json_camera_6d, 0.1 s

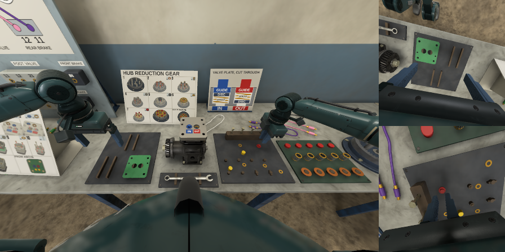R 354 62 603, 0 70 71, 1 71 -70, 17. L -297 57 433, 0 70 72, -100 0 0, 110. Base. Head 0 46. Camera 1324, 0 -70 -72
{"right": {"position": [0.354, 0.062, 0.603], "rotation": [1.000, -0.001, 0.006, 0.005, 0.714, -0.701], "gripper": 0.017}, "left": {"position": [-0.297, 0.057, 0.433], "rotation": [0.000, 0.718, -0.696, -1.000, -0.002, -0.002], "gripper": 0.110}, "base": [0.000, 0.000, 0.000], "head": [-0.002, 0.800]}

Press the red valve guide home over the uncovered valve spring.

{"right": {"position": [0.355, 0.076, 0.619], "rotation": [1.000, -0.003, 0.005, 0.006, 0.716, -0.698], "gripper": 0.017}, "left": {"position": [-0.297, 0.057, 0.433], "rotation": [0.000, 0.718, -0.696, -1.000, -0.002, -0.002], "gripper": 0.110}, "base": [0.000, 0.000, 0.000], "head": [-0.003, 0.798]}
